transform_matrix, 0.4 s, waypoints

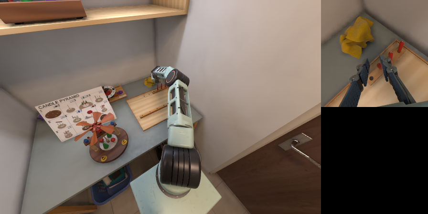R 794 -371 138, 56 -32 -77, -51 -86 -1, 30. Base. Camera -13 93 789, 56 -35 -75, -53 -85 0
matrix: 0.659 -0.508 0.555 0.794 -0.398 -0.861 -0.316 -0.371 0.639 -0.013 -0.769 0.138; gripper: 0.030
base: 0.000 0.000 0.000

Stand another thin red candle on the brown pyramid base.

matrix: 0.660 -0.500 0.560 0.795 -0.391 -0.866 -0.313 -0.378 0.641 -0.013 -0.767 0.137
